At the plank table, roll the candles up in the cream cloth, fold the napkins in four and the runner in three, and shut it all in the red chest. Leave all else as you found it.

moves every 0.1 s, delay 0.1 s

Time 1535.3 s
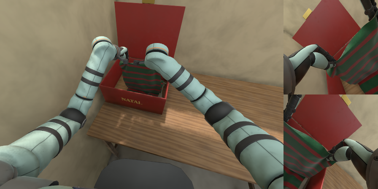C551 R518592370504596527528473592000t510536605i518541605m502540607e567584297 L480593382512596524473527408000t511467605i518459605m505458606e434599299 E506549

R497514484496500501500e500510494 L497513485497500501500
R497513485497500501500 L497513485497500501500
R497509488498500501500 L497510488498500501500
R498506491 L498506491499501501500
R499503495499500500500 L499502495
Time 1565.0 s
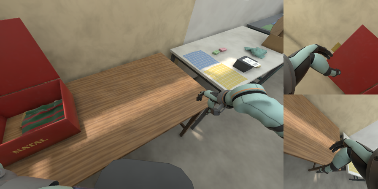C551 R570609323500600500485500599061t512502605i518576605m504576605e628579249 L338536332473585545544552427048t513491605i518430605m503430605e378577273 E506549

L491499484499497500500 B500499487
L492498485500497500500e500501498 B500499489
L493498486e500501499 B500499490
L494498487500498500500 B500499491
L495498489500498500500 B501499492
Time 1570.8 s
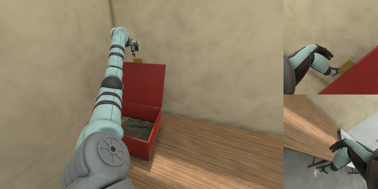C530 R615616224500600500572500570061t512502605i518576605m504576605e589586134 L490533452516588545471548417041t513487605i518434605m504434605e468549357 E560529

L501501502t500489498i500508499m500504499
L501501502t500499500i500501500m500501500
L502501502t500501500
L502501502
L501501502
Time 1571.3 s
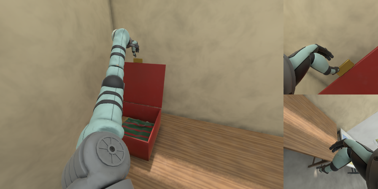C530 R615616224500600500572500570061t512502605i518576605m504576605e589586134 L491534455516588545471548417036t513485605i518436605m504436605e470548357 E560529

L501501502
L501502502
L501502502
L501502501
L501502501
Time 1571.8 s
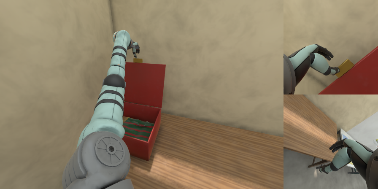C530 R615616224500600500572500570061t512502605i518576605m504576605e589586134 L492536457516588545471548417036t513485605i518436605m504436605e471547357 E560529

L501502502
L501502501
L500503500
L500503499
L500503499
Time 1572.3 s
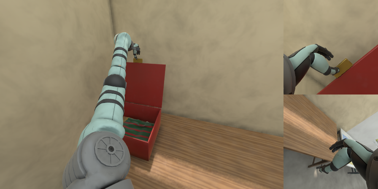C530 R615616224500600500572500570061t512502605i518576605m504576605e589586134 L492539458516588545471548417036t513485605i518436605m504436605e471548357 E560529

L499503499
L499503498
L500503498
L500503499
L500503499
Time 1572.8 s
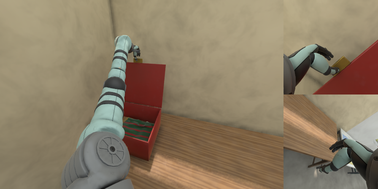C530 R615616224500600500572500570061t512502605i518576605m504576605e589586134 L493542458516588545471548417036t513485605i518436605m504436605e471550357 E560529

L500504498
L499504498
L499504498
L500503498
L500503498
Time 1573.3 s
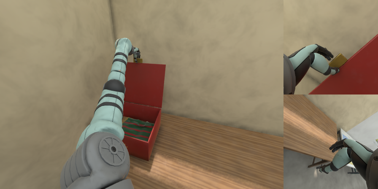C530 R615616224500600500572500570061t512502605i518576605m504576605e589586134 L493545459516588545471548417036t513485605i518436605m504436605e470553357 E560529

L500504498
L499503498
L499500498
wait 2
Lt500496500i500504500m500503500
L500498498501500500500t500495500i500506500m500505500
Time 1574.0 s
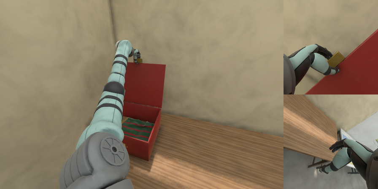C530 R615616224500600500572500570061t512502605i518576605m504576605e589586134 L493547458516588545471548417035t513485605i518437605m504436605e469555357 E560529

L500498497t500495500
L499497496t500499500i500501500m499500500
L498497494t500496499i500502499m500499500
L498497493t500492499i500505499m500502500
L498496493500501499500t500492498i500506499m500504499
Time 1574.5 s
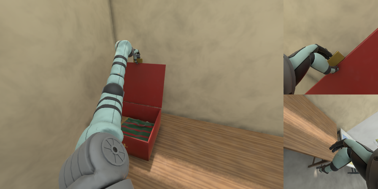C530 R615616224500600500572500570061t512502605i518576605m504576605e589586134 L492547457516587546471548418025t513479604i518443605m503439605e467558357 E560529

L497497493t500500501i500500501m500502500
L497497493t500503501i500497501m500501500
L498497493
L498497493t500502500i500499500
L498496493500500499500
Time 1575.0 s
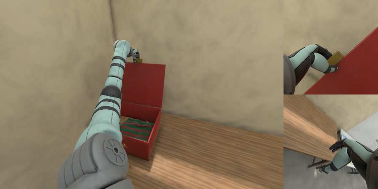C530 R615616224500600500572500570061t512502605i518576605m504576605e589586134 L491546454517587546470549418024t513478605i518442606m503442605e465560356 E560529

L497496492
L497497492
L498497493m500501500
L498497493i500501499
L497497492
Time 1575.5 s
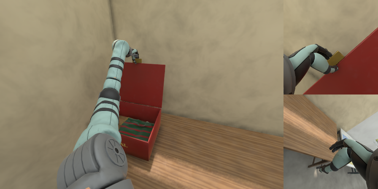C530 R615616224500600500572500570061t512502605i518576605m504576605e589586134 L490546451518587545471549418024t513479604i518442606m503442605e463563356 E560529

L497497493
L498497493500501499500
L498497493
L497497493
L497497492
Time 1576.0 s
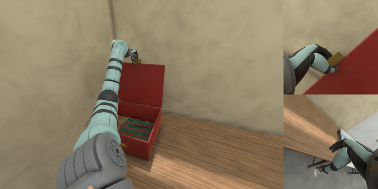C530 R615616224500600500572500570061t512502605i518576605m504576605e589586134 L489545448519587545470549418024t513479604i518442605m503442605e461565355 E560529

L498497493
Li500501501
L499498497
hold
hold
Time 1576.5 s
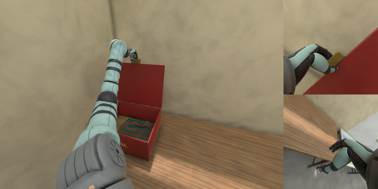C530 R616616224500600500572500570061t512502605i518576605m504576605e589586134 L489545447519587545470549418024t513479604i518442606m503442605e460566355 E560529

L497498492501500499500t500497500i500503499m500503500
L495497484501501498500i500505499m500501500
L492497476500501498500t501493498i500507498m500502499
L489498470500501498500t501493498
L488499468500501498500t500494498i500505499m500502499
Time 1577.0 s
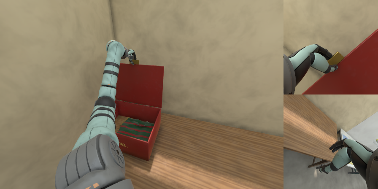C530 R615616224500600500572500570061t512502605i518576605m504576605e589586134 L485545437522586546471551419014t513473603i518448604m503444605e456574352 E560529

L489501468500501498500m500502500
L489503468501501497500t500498500
L489504468501502497500i500502500
L489505468502502497500m500501500
L489507469502501497500
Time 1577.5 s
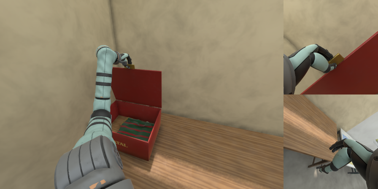C530 R616616224500600500572500570061t512502605i518576605m504576605e589586135 L479547421528583549472555421009t513470603i518451604m503446604e451587347 E560529

L489509469502501497500t500501501
L489510469502502497500t500502501i500499500e496524485
L489511470502502497500e497523484
L490512471502502497500e497523482
L490515472503502497500t500504501i500495501m500499501e498525480
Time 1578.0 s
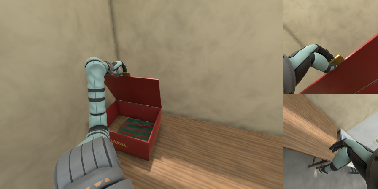C530 R616617224500600500572500570061t512502605i518576605m504576605e589586135 L473554404534578552474561425011t513472604i518450604m503447604e449601338 E560529

L491515474504502497500t500505501e500525479
L495509484e501515487
Lt500503500
L500499499t500501500
hold
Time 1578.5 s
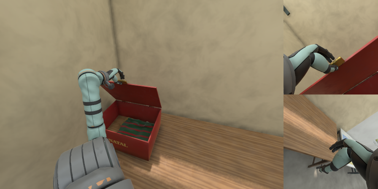C530 R616616224500600500572500570061t512502605i518576605m504576605e589586135 L471558398536576554474564428020t512479605i518446605m503446605e449608332 E560529

Lt500498500
L498501496501500500500
L496506490502500499500t500497500
L494511484503501498500t500497499
L492516479505502497500t500497499
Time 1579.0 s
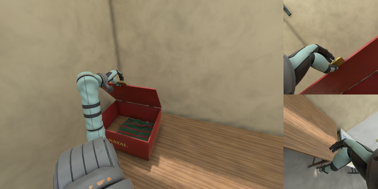C530 R616616224500600500572500570061t512502605i518576605m504576605e589586135 L470562394538574556475567430019t512477605i518446605m503446605e450612327 E560529

L491518477506501497500
L492520478506501497500e518524472
L493521479506502496500t500498500e521523471
L493522479506502496500e521520469
L493523480506501497500t501498500e521518469
